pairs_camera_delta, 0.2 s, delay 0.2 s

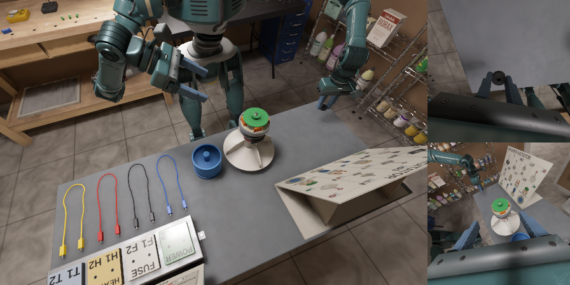R -29 -150 491, 85 28 45, 2 84 -55, 88. L 445 -148 769, 3 56 83, -100 2 3, 28. Base. Camera 676, -3 -55 -83

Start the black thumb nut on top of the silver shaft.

R: position x=+0 y=+0 z=+0 | L: position x=-77 y=-3 z=-66 rotation rx=-0.1 ry=-1.7 rz=-1.4 grip=-6 | base forward=+0 left=+0 turn_left=+0.0
